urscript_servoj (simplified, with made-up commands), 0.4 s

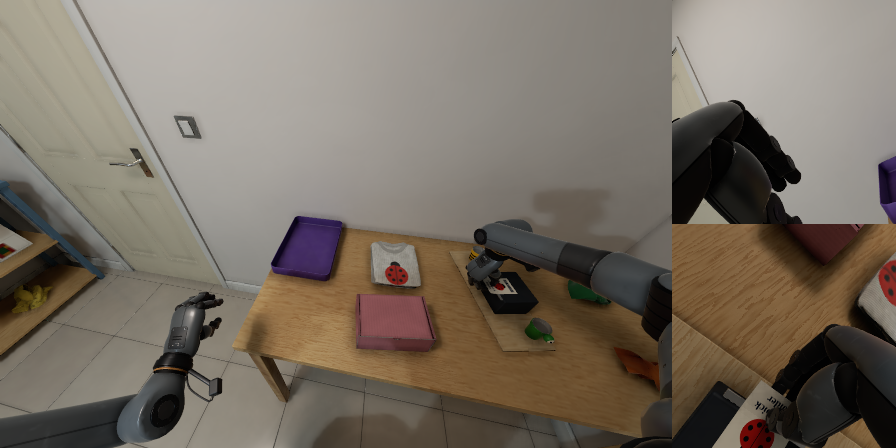R joints 53 70 -76 70 95 -63 -80, 548 -520 853, -1 -57 -82, 2 82 -57, 9, tips 17 33 123, 25 58 124, 6 59 124, -13 40 66. L joints 17 89 -82 118 -74 -73 153, 447 290 960, 82 -6 -57, -57 -8 -82, 34, tips 11 1 123, 24 -48 124, 6 -51 124, -13 -49 121. Torso joints 721. Base. Camera 135 -3 1485, 76 -3 -65, -4 -100 0
right: servoj([0.9211, 1.2215, -1.3258, 1.2228, 1.6544, -1.0924, -1.3910])
right: rq_move(231)
right: set_thumb([0.017, 0.033, 0.123])
right: set_index([0.025, 0.058, 0.124])
right: set_middle([0.006, 0.059, 0.124])
right: set_ring([-0.013, 0.040, 0.066])
left: servoj([0.2933, 1.5566, -1.4271, 2.0681, -1.2967, -1.2809, 2.6787])
left: rq_move(164)
left: set_thumb([0.011, 0.001, 0.123])
left: set_index([0.024, -0.048, 0.124])
left: set_middle([0.006, -0.051, 0.124])
left: set_ring([-0.013, -0.049, 0.121])
set_torso([0.721])
set_base([0.000, 0.000, 0.0000])

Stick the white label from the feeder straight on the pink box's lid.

right: servoj([0.9214, 1.2233, -1.3218, 1.2135, 1.6591, -1.0980, -1.4023])
right: rq_move(255)
right: set_thumb([0.017, 0.039, 0.123])
right: set_index([0.024, 0.051, 0.125])
right: set_middle([0.006, 0.052, 0.124])
left: servoj([0.2936, 1.5560, -1.4269, 2.0682, -1.2962, -1.2806, 2.6776])
set_base([0.000, 0.000, -0.0001])
